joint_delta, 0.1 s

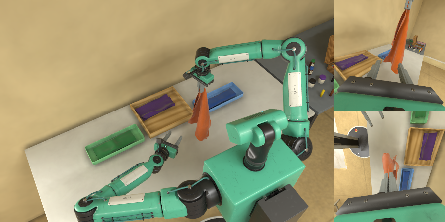R joints 140 19 -127 96 -44 75 129, 553 -81 455, -1 -1 -100, 96 26 -1, 2. L joints 72 67 -101 137 144 18 -76, 475 106 276, 56 -81 -17, -82 -57 0, 51. Torso joints 755. Base. Camera -326 536 1566, 58 -28 -77, -46 -89 -2

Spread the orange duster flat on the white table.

R501508507500496512471498 L461490547468450441540500 B500500500
